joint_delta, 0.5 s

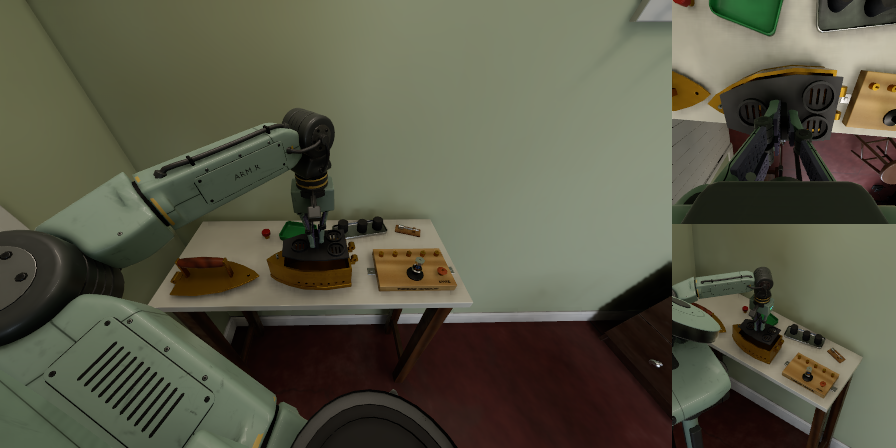R joints -93 110 73 114 -115 -96 -53, 579 218 141, 0 0 -100, 47 -88 0, 8. Torso joints 603. Base. Camera 235 31 521, 70 28 -66, 37 -93 0

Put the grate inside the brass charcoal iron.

R500494504507504505495492 B500500500
